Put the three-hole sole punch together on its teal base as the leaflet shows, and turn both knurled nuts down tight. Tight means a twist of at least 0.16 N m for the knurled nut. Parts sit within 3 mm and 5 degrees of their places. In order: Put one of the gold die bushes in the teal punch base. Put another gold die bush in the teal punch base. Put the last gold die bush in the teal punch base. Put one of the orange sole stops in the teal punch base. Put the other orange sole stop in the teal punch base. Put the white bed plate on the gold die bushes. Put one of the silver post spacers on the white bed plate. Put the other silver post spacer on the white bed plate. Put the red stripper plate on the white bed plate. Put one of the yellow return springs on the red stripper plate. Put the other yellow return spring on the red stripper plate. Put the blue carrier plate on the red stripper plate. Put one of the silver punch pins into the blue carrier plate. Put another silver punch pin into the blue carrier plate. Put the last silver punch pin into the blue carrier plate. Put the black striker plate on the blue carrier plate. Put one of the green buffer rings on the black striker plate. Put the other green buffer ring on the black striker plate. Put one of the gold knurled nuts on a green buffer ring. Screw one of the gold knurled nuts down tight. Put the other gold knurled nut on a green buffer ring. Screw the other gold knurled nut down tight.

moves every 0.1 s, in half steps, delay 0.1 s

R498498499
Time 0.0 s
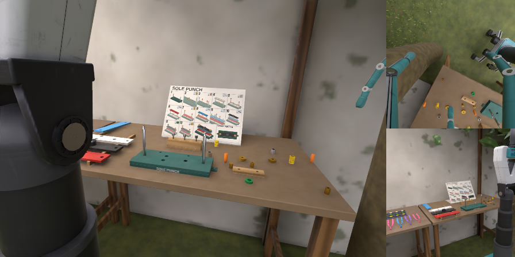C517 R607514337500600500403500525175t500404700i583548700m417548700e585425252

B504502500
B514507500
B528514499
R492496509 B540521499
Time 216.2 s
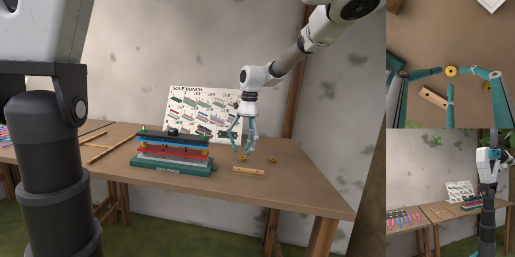C517 R556577431500600499599500490043t500472700i524514700m476514699e577457357

hold
hold
hold
R498510499
R498522499e496508514
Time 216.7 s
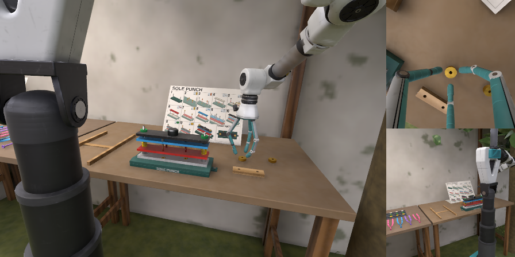C517 R556578431500600500600500491043t500472700i524514700m476514699e577458358

R498532499
R498528499
R497518498
R498508496
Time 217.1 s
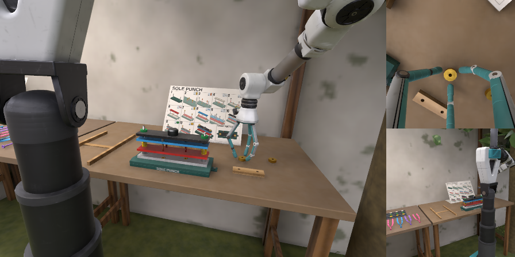C517 R556582431500600500600500491043t500472700i524514700m476514699e576459360

hold
Rt500503500i498498500m502499500
Rt500505500i496497500m504498500
Rt500505500i496497500
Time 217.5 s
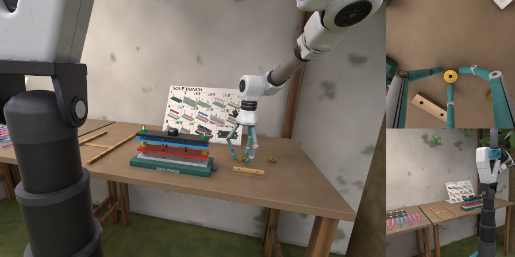C517 R556584431500600500600500491042t500473700i524514700m476513699e576459360

Rt500505500i496498500m504498500
Rt500505500i496498500m504498500
Rt500505500i496498500
Rt500501500i499500500m504498500
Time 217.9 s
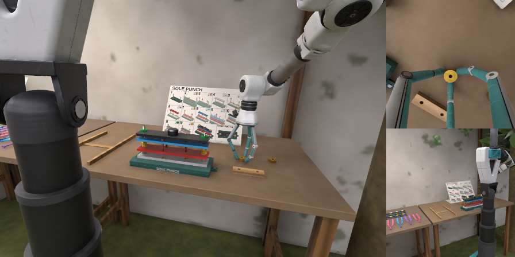C517 R556584431500600500600500491030t500479700i519511700m482511699e576459360

Rt500503499i497498499m503498499
Rt500509497i489493496m509494497
Rt500512496i485491495m513492495
hold
hold
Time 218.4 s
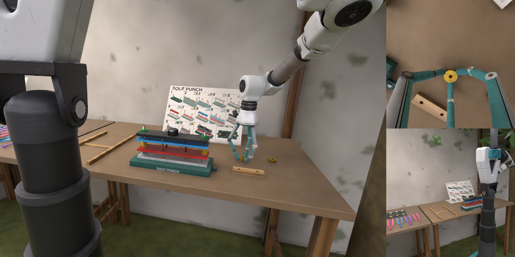C517 R556584431500600500600500491026t500481699i517510699m483510699e576459360

R490474501i488491496
R477452502500496500500i488491495
R447430509500482500500
R415424514500464500500
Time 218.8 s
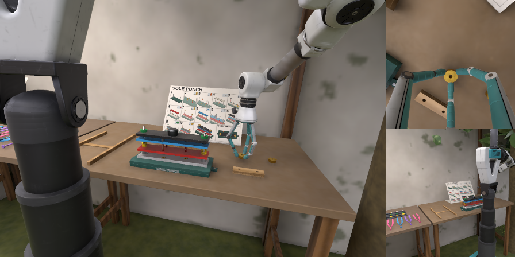C517 R555579431500600500600500492026t500481699i517510699m484510699e576458359

R387426520500440500500t500512497i486490495m514491495
R372434522500420500500t500514496i484489494m516490494
R366442520498402499500t500515495i482488493m518488493
R363446521498394499500
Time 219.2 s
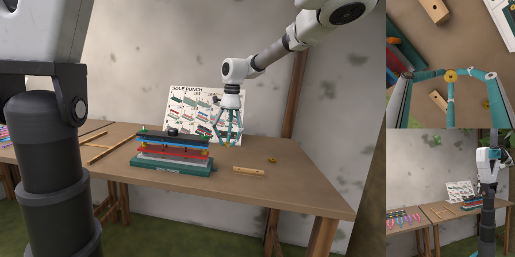C517 R537568434500600500596500527025t500482699i517510699m484510699e576458362

R362448515498390499500m517488493e476516568
R360448510500390500500e472514570
R360448500500390500500e469512570
R361448491500390500500e466510571
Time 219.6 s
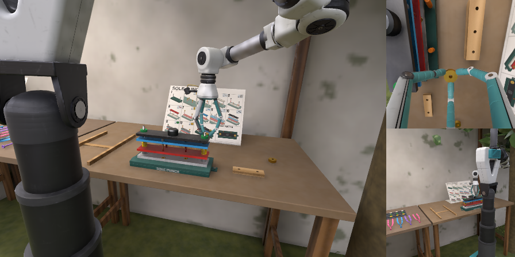C517 R514560437500600500562500579025t500482699i517510699m484510699e572461373

R362450482499390502500
R363450476497390501500
R365450470497390501500
R364450464500392500500
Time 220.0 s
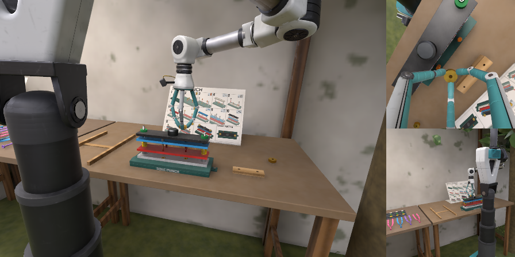C517 R491552435500600500502500600025t500482699i517510699m484510699e565463386

R364452460500394500500
R368456458500400500500
R380464461500418500500
R397478464500438500500
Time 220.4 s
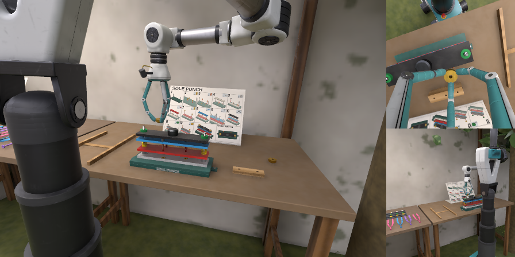C517 R469544428500600500445500583025t500482699i517510699m484510699e554464401

R426496474500464500500
R456512483499482502500
R479514491
hold
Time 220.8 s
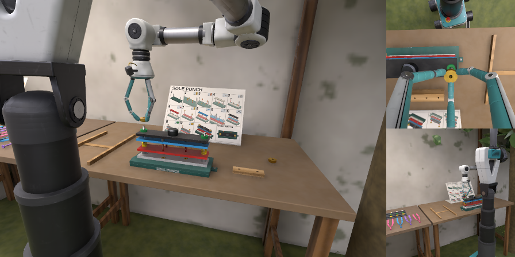C517 R457544425500600500428500570025t500482699i517510699m484510699e544466410

hold
hold
R498500496
R498504496501500498500
R499508494i482487493m517487493
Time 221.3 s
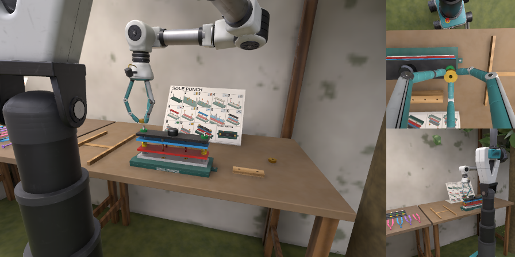C517 R457545424500600500428500569025t500482699i517510699m484510699e544467410

R498510496
R498512496
R497512498
R497512498
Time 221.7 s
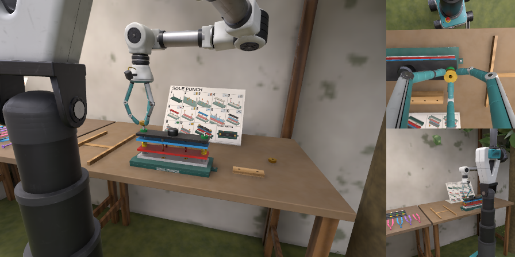C517 R457547424500600500428500569025t500481699i516510699m484510699e544468410

R497512498
R498512499
R499508497
hold
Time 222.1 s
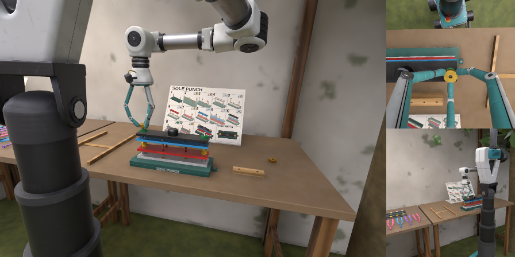C517 R457550424500600500428500569025t500481699i516510699m484509699e543469410

R498500496
Ri483486493
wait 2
R497500498500528500500e505498496
R497498498500562500500
R498498496500602500500
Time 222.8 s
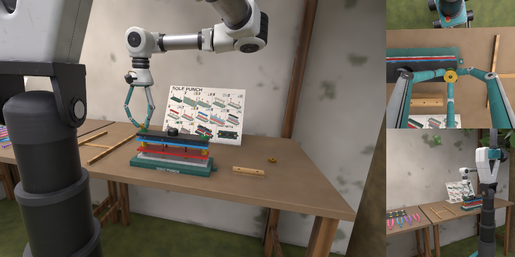C517 R457550424500600500430500571025t500481699i516510699m484510699e543469410

R498500496500628500500
R498500496500644500500
R498500496500652500500
R498500496500654500500
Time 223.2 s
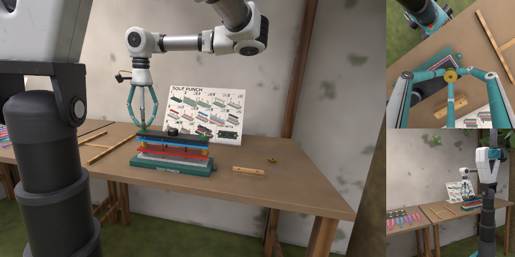C517 R457550424500600500488500599025t500481699i517509699m484510699e543472409

R498500496500654500500
R497500498501654498500t500514496i482487493m516486493
R497500498501654498500
R497498498501654498500
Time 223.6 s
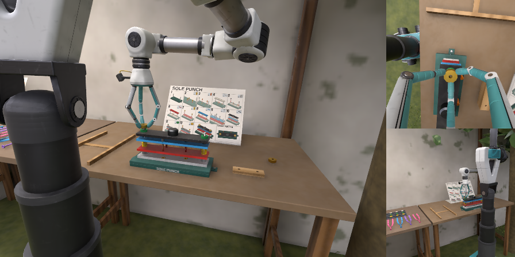C517 R457550424500600500569500572025t500481699i517509699m484510699e543477406

R498498496502654501500
R498500496502654501500
R497500498502654501500
R497500498500654500500
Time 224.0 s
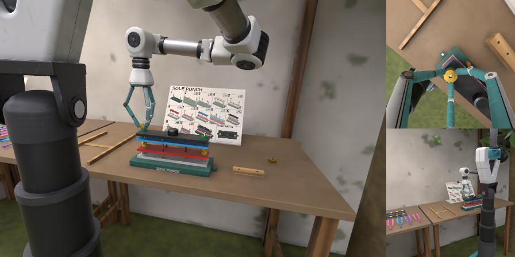C517 R457550424500600500600500492025t500481699i517509699m484510699e543483404

R497498498500654500500
R497500498500654500500i482489493m515485493
R497500498501654498500
R497500498501654498500e498518489
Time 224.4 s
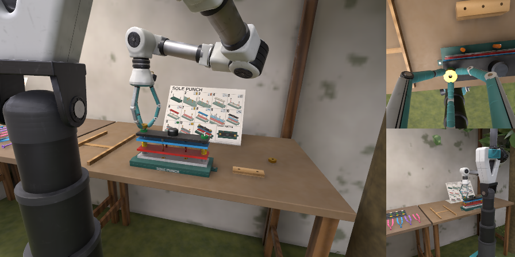C517 R457550424500600500557500418025t500481699i517509699m484509699e541489401

R497498498501654498500
R497498498500654500500e504498498
R498500499500654500500e504504493
R498500499502654501500e508492498
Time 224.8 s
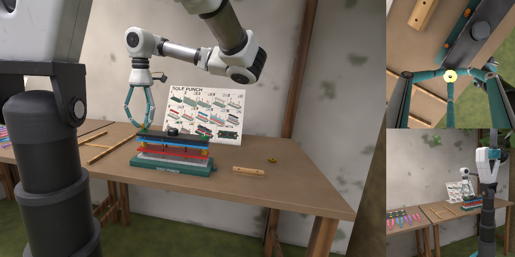C517 R457550424500600500472500404025t500480699i517509699m484509699e540493399

R498500499500652500500
R498498499500636500500e502512489
R498500499500612500500
R499500497500572500500
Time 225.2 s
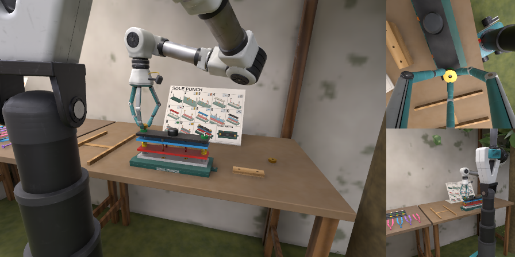C517 R457550424500600500409500459025t500481699i516509699m484509699e540494399

hold
hold
hold
hold
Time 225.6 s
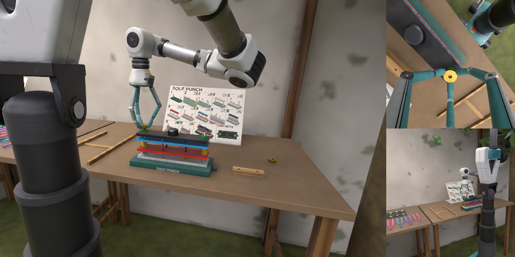C517 R457550424500600500401500489025t500481699i516509699m484509699e539496398

Rt500511497i488491495m512490495
Rt500504499i496497499m504496499
Rt500499500i501500500m499500500
R498498499500494500500t500499500i501500500m499500500
R497498498500472500500t500498500i501501500m499500500
R497498498501442498500t500498500i502501500m499501500
R498498499501406498500t500497500i503501500m498501500
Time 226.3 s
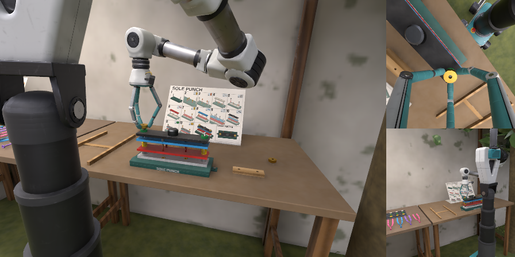C517 R457550424500600500401500484029t500479699i518511699m481510699e539495398

R498498499500380500500
R498498499500364500500m499501500
R498498499500358500500t500499500i501501500m499501500
R497498498500356500500
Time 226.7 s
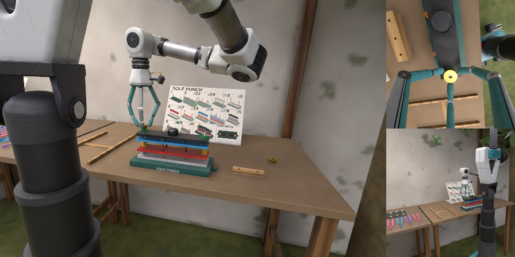C517 R457550424500600500428500431035t500476699i521512699m480511699e541491400

R498498496498354499500m499501500
R497498498498354499500
R498498499500354500500
R498498499500356500500
